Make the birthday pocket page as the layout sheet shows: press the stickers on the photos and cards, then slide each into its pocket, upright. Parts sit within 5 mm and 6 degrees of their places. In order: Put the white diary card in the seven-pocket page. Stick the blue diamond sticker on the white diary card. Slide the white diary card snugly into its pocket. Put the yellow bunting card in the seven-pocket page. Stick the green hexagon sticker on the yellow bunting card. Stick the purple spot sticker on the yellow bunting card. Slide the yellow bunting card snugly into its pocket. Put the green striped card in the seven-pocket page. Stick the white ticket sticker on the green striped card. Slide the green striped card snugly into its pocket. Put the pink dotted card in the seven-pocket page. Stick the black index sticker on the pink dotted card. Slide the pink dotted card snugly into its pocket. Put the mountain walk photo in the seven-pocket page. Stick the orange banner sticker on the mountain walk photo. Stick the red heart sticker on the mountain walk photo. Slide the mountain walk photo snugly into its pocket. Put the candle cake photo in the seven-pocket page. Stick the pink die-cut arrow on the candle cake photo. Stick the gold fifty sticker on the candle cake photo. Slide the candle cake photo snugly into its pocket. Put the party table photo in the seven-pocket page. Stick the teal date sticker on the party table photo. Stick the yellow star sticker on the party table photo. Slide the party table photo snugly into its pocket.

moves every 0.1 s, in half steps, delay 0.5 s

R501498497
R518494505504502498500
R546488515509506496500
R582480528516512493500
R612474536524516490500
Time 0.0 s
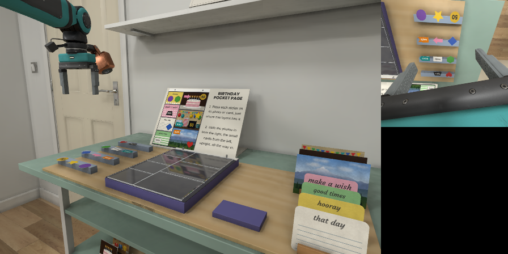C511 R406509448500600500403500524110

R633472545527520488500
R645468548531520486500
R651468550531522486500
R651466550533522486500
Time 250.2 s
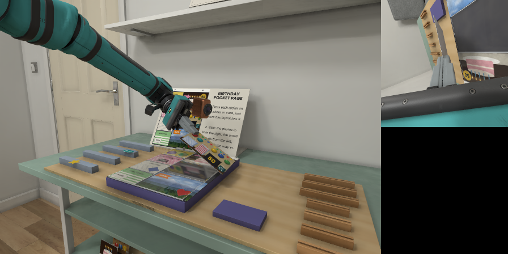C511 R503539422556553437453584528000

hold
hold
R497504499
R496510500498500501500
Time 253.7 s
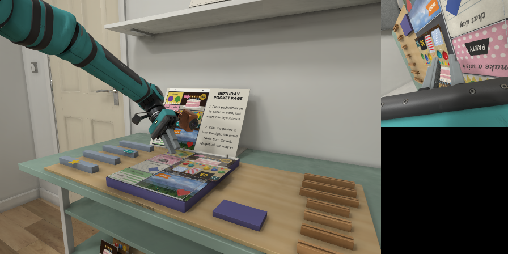C511 R488553430543570444445570545018

R454492524547528503500
R453502527547530503500
R453506527547530503500
R452510530547528503500
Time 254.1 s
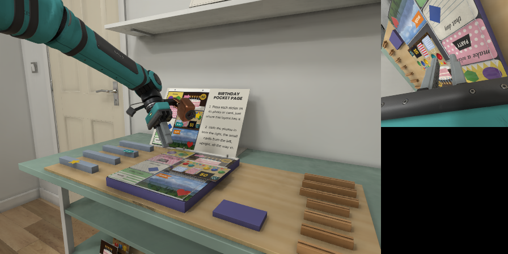C511 R482549434534583456452555568021

R451512528545528504500
R451512528545528504500
R452510530547528503500
R454510529546528502500
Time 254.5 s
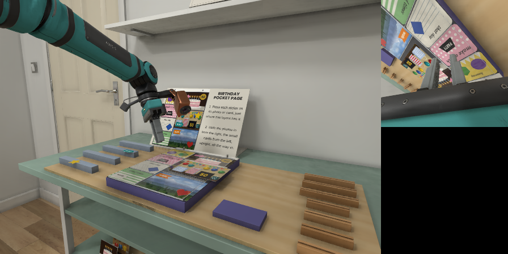C511 R475548437528592474463536586021

R454508529546528502500
R453508527547528503500
R455508526547528503500
R455508526547528503500
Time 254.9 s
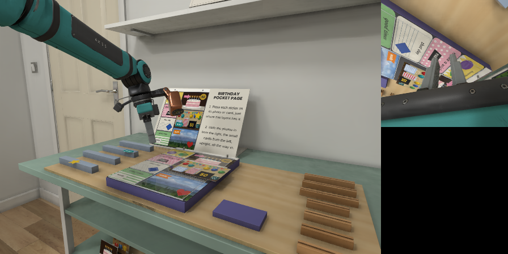C511 R468550442523597493477513596021

R456508528547528503500
R456508528547528503500
R456506528547528503500
R455504526547528503500
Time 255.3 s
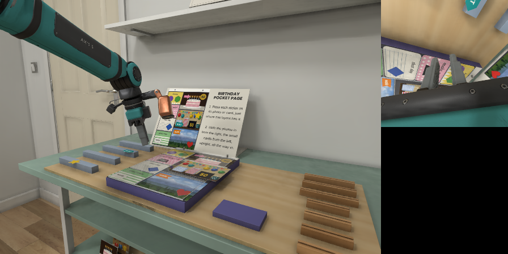C511 R461552447522597513492489599021

R455504526547528503500
R457504525545528502500
R458506525545528502500
R460508524545526502500
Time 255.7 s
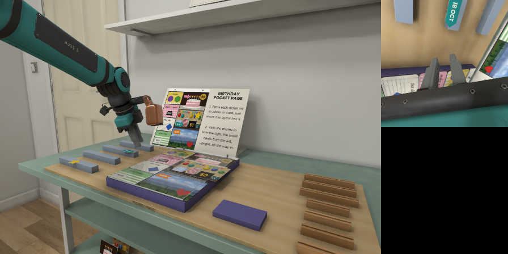C511 R454553451524591533507465593021

R461512521543524503500
R468524516534518503500
R476536510
R487534506512506502500
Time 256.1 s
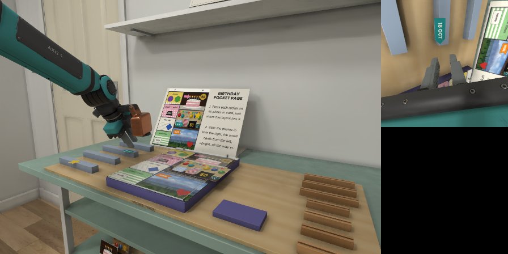C511 R447554455529582550521444580021

R494522501
hold
hold
hold
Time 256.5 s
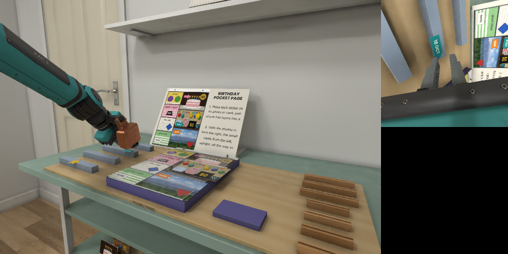C511 R442556459536570562531428562021

hold
hold
hold
hold
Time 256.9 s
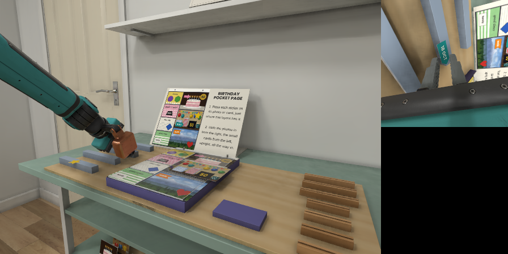C511 R440561460537567564533426558021

R502498499
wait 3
R506504504
R508510509
R513514514
R511514515
R509504511
R506492508
R504484505
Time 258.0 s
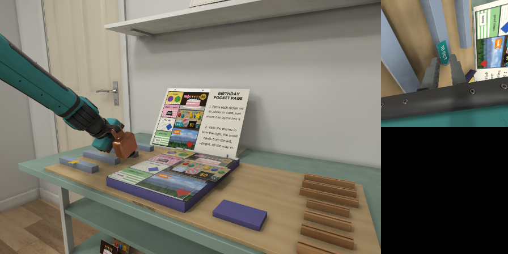C511 R441561460537567564533426558021

R503480503500502500493
R504478505
R504474505502500499492
R500488500
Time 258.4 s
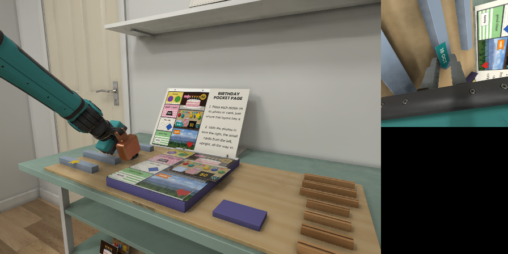C511 R443564462537567564534426558021

R498498496
R498502495
R497504493
hold
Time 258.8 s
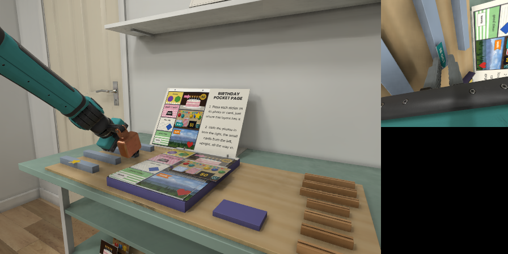C511 R443561463538567564534426558007

R498500496500500500503
R499498498500500500503
R499498498500500500492
hold
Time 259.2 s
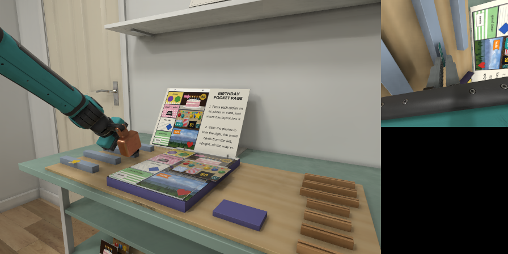C511 R443561463537567564533426558007

hold
hold
R499494498
R501468497
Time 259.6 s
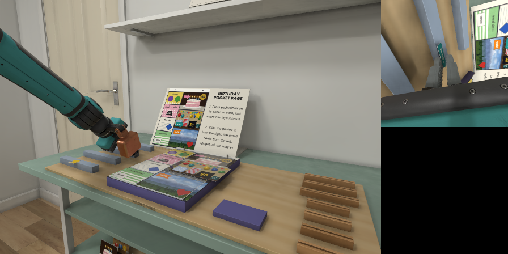C511 R443561463537567564533426558010

R507442491
R534436463497500503500
R564450433493502505500
R592472405490502507500
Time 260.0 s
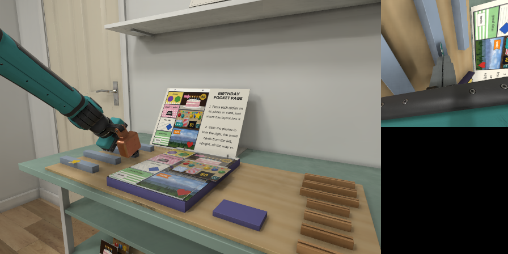C511 R443561463537567564533426558000

R603488392488500507500
R607496386488500507500
R611498384486500508500
R611500384486500508500
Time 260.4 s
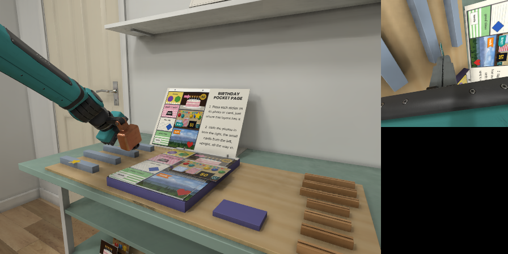C511 R445554460537568564534426558000

R612500381485502506500
R610502382485502506500
R610500382487502506500
R607502386488500507500
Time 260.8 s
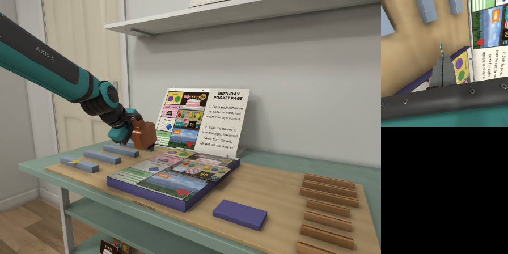C511 R461552445534573560537431563000

R601504392488500507500
R579514415489500505500
R555524441
R529524468494502501500
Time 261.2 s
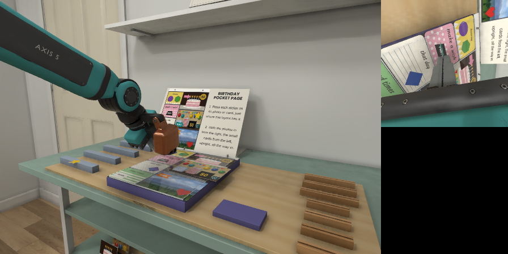C511 R478553427531578554540438567000

hold
R503506492
hold
hold
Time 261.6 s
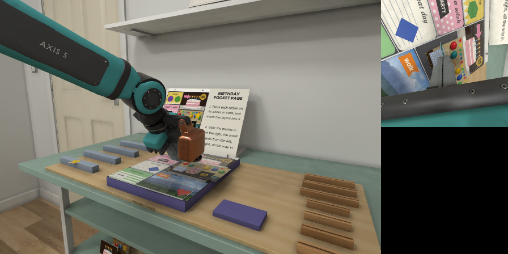C511 R493554412528582550542443570000

hold
hold
hold
R497498499
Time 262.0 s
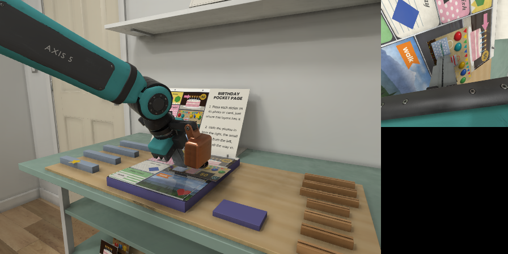C511 R495557409528583548543444571000

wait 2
R498502501
R496506502502500499500
R496508502
R498506501
hold
R500500500500500500514
R499498498500500500512
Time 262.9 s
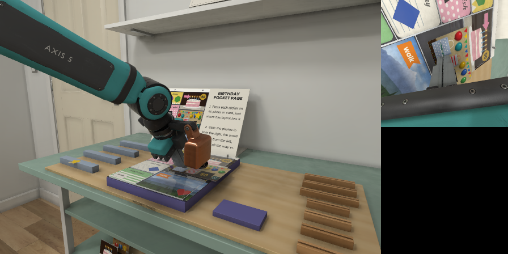C511 R495557409529583548543444571000

hold
hold
R497498499498500501500
R497502499486500508500
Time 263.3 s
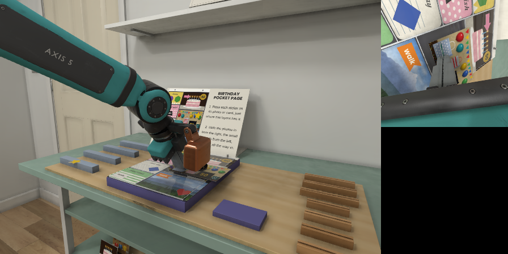C511 R495558410529583548542444571000

R497504499472500516500
R499506498460500524500
R499506498456500528500
R498504496454502529500
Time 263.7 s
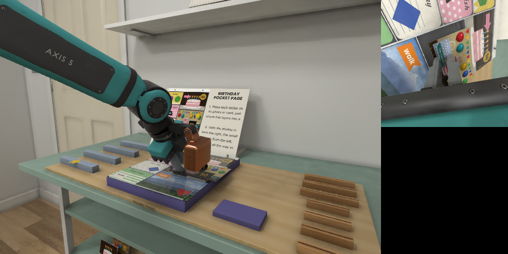C511 R495558410529583548542444571012

R498504496452500530500
R498502496452500530500
R499502498454500529500
R499500498466500521500
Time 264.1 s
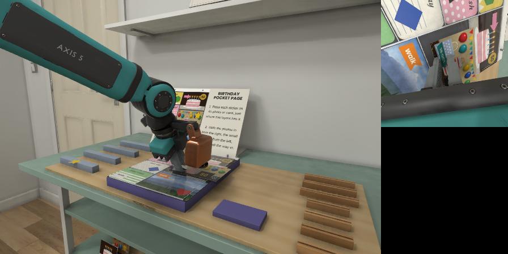C511 R495559410523589539546454576012

hold
R499498498490500507500
hold
R497498499498500501500
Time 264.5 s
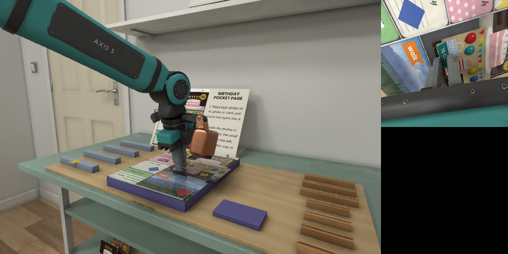C511 R495560410509598516551481584012

R497498499
R497498499500500500488
R502500504499500498500
R504502509
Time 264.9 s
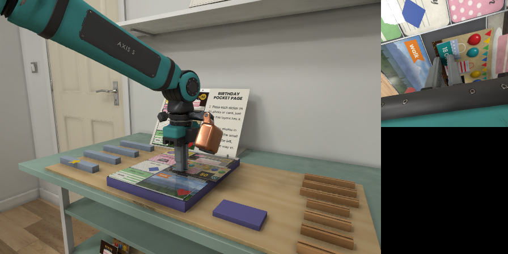C511 R495560410500600501552499586012

R504508509
R502514505
hold
hold
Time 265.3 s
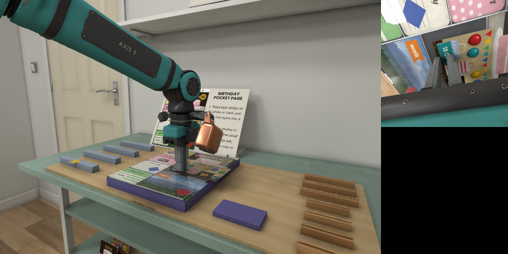C511 R495560410500600501552500586007

R497498499
R496488500
R482488508
R470490515
